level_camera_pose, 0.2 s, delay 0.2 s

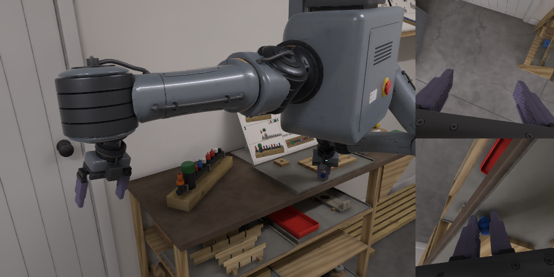R 437 658 1258, 8 94 34, -97 0 24, 19. L -285 423 746, -34 94 8, 73 21 65, 94. Base. Camera 692, -2 36 93, 100 5 0
R609664565508594534403500524019 L429606437466594508573521565094 B500500500

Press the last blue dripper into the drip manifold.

R602655570501593537400503496009
